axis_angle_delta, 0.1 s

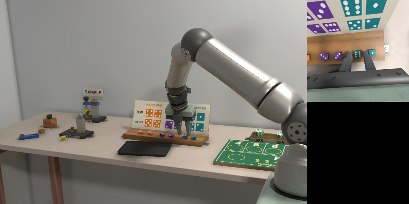R 535 -448 851, 1 -36 -93, -100 0 -1, 28. Base. Camera -42 1052 1374, 41 -88 -24, -91 -41 -5

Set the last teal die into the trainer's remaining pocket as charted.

position: -0.6 0.8 3.2; rotation: 0.41 -0.91 0.00 1.6; gripper: 4.8
base: 0.0 0.0 0.0
